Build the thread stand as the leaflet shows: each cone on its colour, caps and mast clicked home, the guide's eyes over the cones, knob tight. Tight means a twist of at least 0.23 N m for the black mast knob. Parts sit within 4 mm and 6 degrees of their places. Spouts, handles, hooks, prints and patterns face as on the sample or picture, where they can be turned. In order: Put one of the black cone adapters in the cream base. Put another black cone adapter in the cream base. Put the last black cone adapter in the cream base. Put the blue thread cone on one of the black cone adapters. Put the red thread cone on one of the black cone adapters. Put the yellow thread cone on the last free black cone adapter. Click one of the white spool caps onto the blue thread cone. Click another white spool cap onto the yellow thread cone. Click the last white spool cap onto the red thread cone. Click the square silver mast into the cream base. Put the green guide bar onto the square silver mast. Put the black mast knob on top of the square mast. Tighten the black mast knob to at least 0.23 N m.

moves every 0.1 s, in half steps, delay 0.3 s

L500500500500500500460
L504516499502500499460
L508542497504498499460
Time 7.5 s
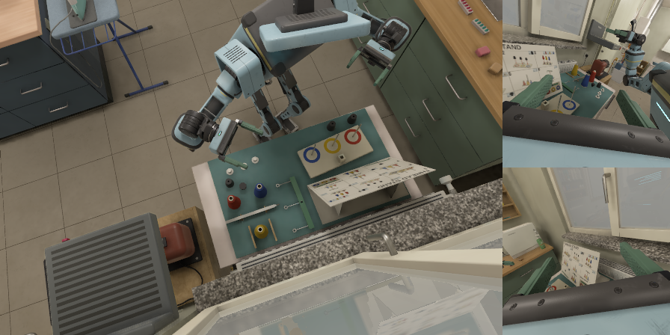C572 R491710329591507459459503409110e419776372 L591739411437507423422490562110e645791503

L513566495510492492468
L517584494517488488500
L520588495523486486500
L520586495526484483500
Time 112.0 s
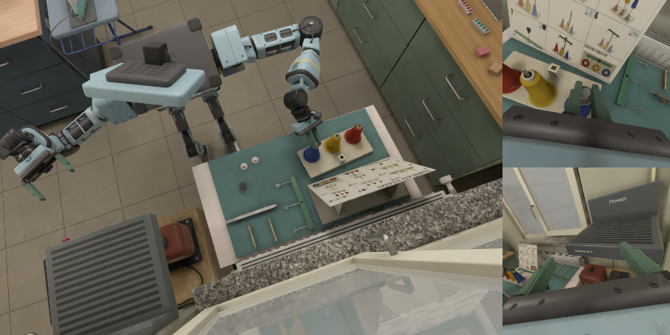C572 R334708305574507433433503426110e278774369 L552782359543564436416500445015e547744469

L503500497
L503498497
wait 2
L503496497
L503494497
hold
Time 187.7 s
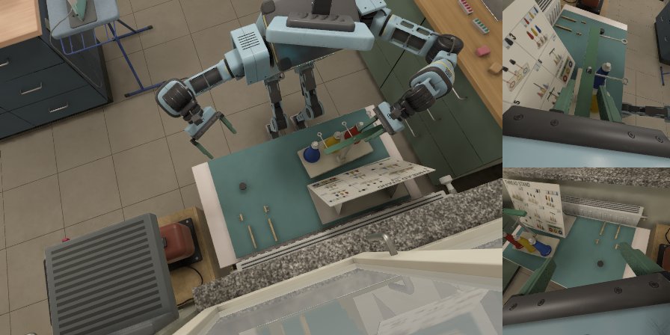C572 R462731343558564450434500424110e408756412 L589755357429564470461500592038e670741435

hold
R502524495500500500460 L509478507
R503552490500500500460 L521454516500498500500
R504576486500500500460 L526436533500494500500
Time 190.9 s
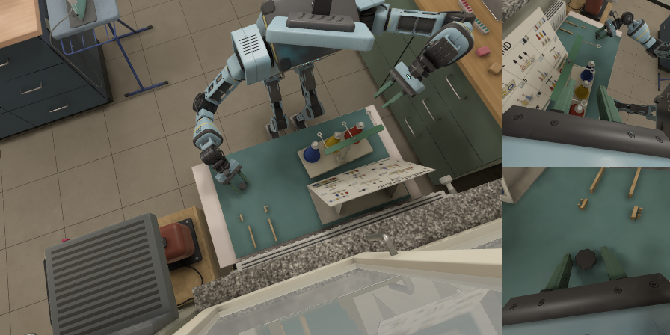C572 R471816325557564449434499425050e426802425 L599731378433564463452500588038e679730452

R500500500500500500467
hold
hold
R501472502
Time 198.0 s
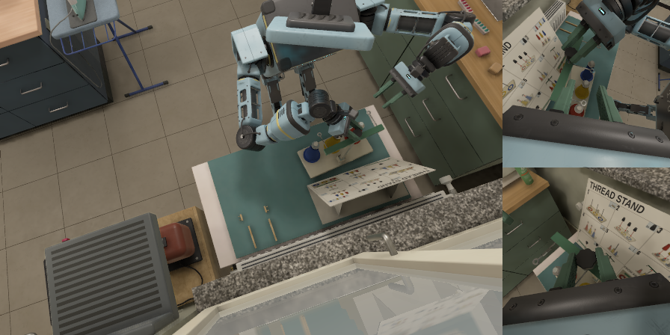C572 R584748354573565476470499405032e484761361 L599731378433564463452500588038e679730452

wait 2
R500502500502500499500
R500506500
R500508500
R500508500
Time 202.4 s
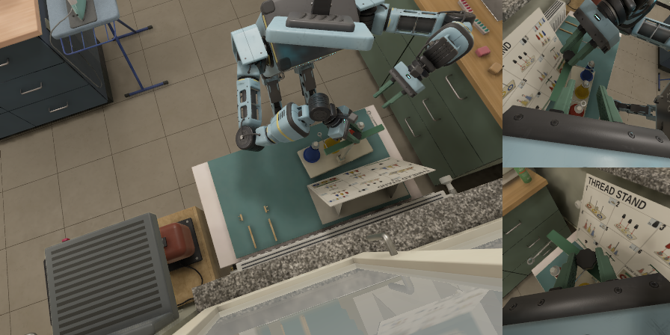C572 R584750353573565477470499405032e484763362 L599731378433564463452500588038e679730452

R500508494
R500508494
R497508492
hold
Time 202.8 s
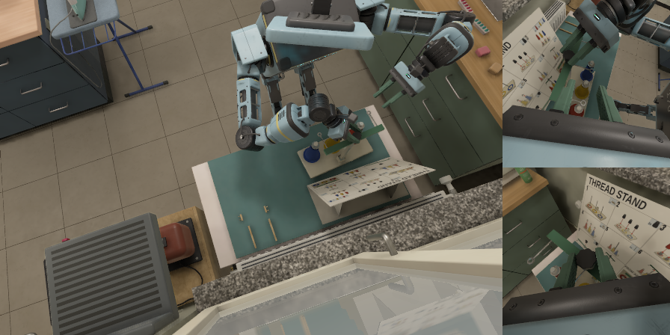C572 R584750353573564477471500404032e484763362 L599731379433564463452500588038e679730453

R495508493
R494508494
R492508494
hold
R490508497
R491506499
R494506500501500502500
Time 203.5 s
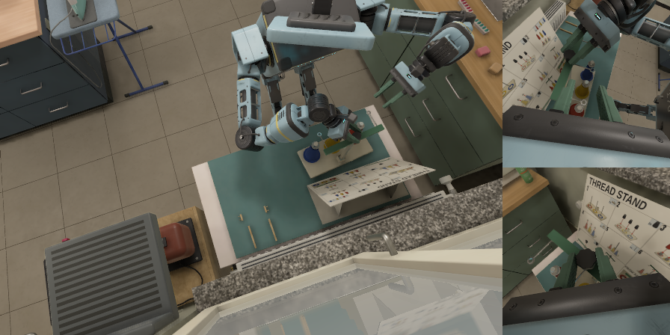C572 R584750353573564477471500404032e483763362 L600731378433564463452500587038e679730453

R498506501
R500506500501498502500
R504506499
R504506499
R504506499
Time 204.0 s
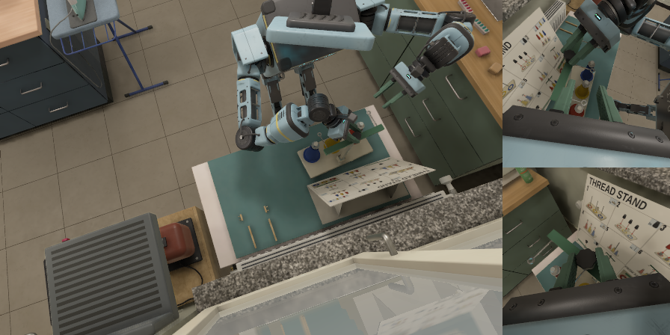C572 R584750354573564478471500404032e483763362 L599731378433564463452500588038e679730452

hold
R504508501
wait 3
R508508504
R510508503
R511508502500500500500
R512508504
R515508505
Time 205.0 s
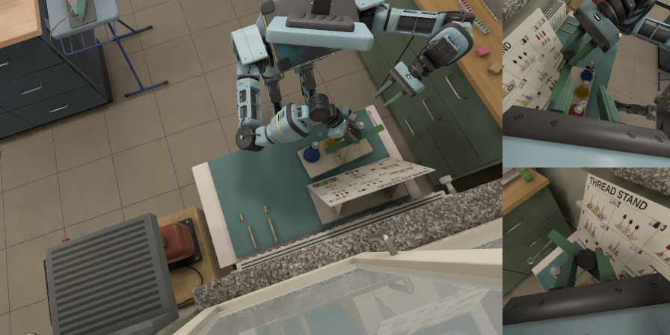C572 R584750354573564478471499404032e484763362 L599731378433564463452500588038e679730452

hold
R508510504501498502500
R505510502
R505512502
R503510501501500502500
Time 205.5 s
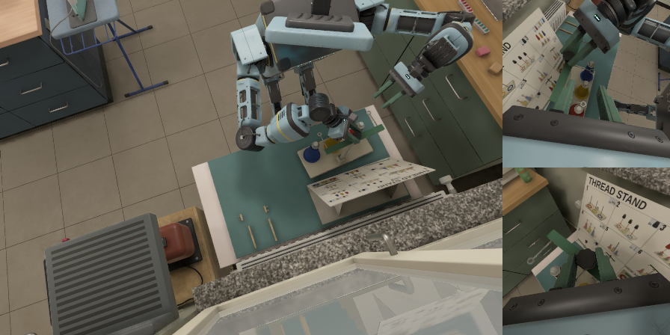C572 R584750354573565477470499404032e484763362 L599731378433565463452500588038e679730452

R501508502501502502500
R500504500
R499506498501502504500
hold
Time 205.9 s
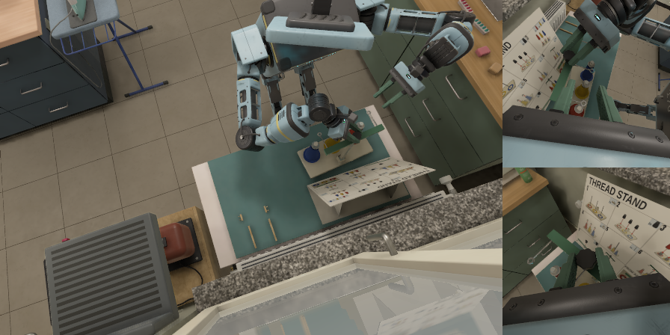C572 R584750354573564477470499405032e484763362 L599731378433564463452500587038e679730453

R500508500
hold
R503508497
R503510497
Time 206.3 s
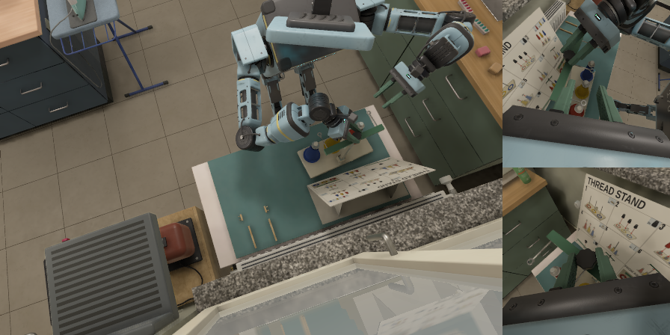C572 R584750353573564476469500405032e484763362 L599731378433564463452500587038e679730453

R503510497501500502500
R506510494
R506510492
R507510491
R509510488
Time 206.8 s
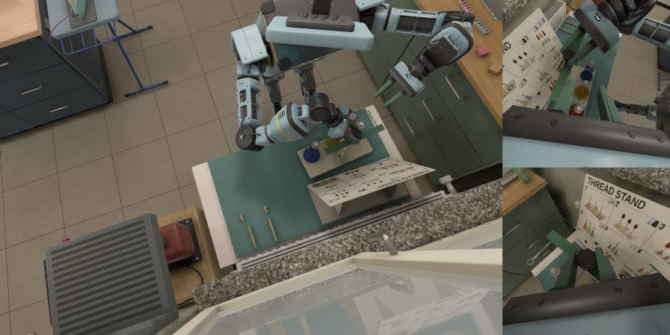C572 R584750353573565476469500405032e484763362 L599731378433564463452500588038e679730452

R508510487
R506510487
R504510492
R501512496501500502500
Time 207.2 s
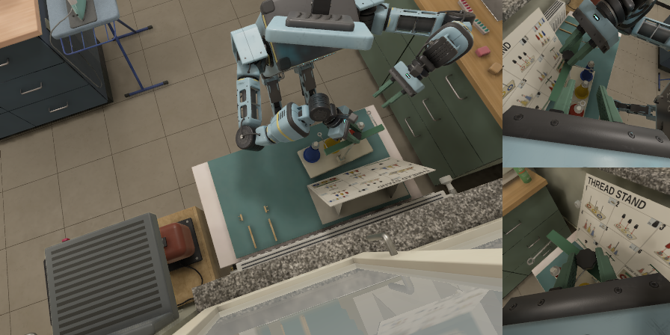C572 R584750353573565477470500405032e484762362 L599731379433564463452500588038e679730452

R499512498
R498512501501498502500
R496510501
hold
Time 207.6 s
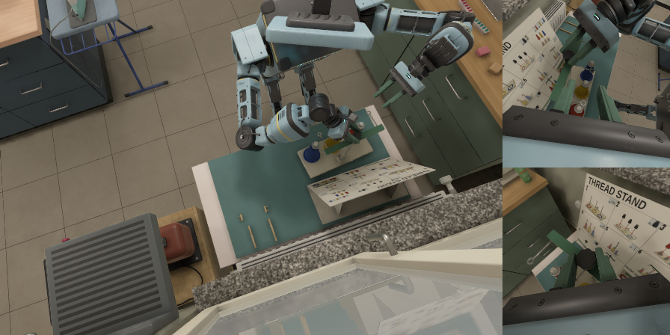C572 R584750353573565477470500405032e484763362 L599731379433564463452500587038e679730453

R499510503
R499508503
R500508500
R497508499
R496506499
R495508498
R494508496
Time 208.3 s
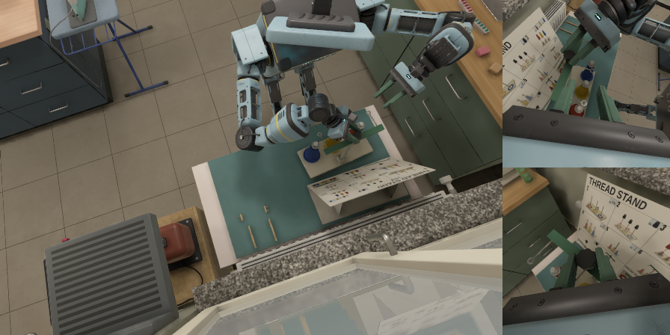C572 R584750353573564477471500404032e484763362 L599731378433564463452500588038e679730452

R494508494
R490508495
R489508493
R486508490
R488508491
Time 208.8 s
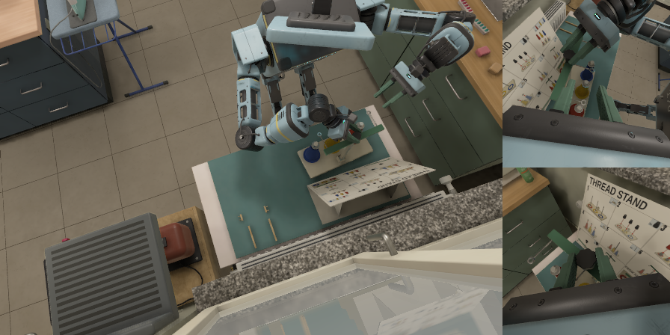C572 R584750353573564478472500404032e483763362 L599731379433564463452500587038e679730453

R493506492
R498508494501500504500
R501508496
R501508497501498502500
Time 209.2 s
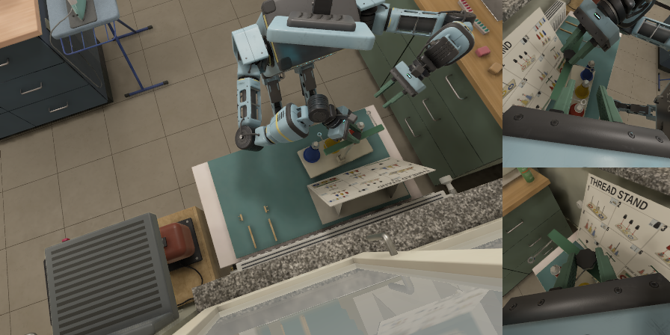C572 R584750353574564478472500404032e483763362 L600731379433564463452500587038e679730453

R504508499
R504508501501498502500
hold
hold
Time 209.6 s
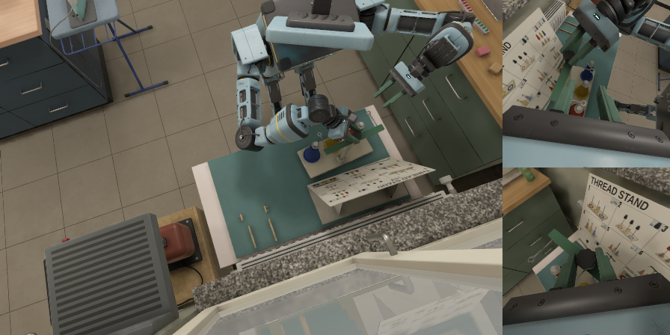C572 R584750353574564479473500404032e483763362 L599731378433564463452500588038e679730452

R503508501
hold
R502508499
R500508500
R499508503
R497508503
R497508503
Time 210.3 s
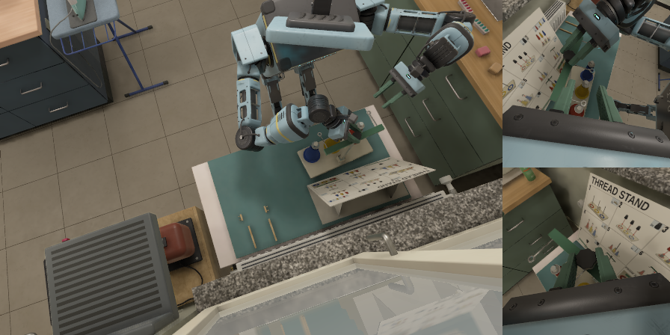C572 R584750354574564480474500404032e484763362 L599731378433564463452500588038e679730452

R496508506
R492508507
R491508510
R491506510
R494506508501500504500
R498506505
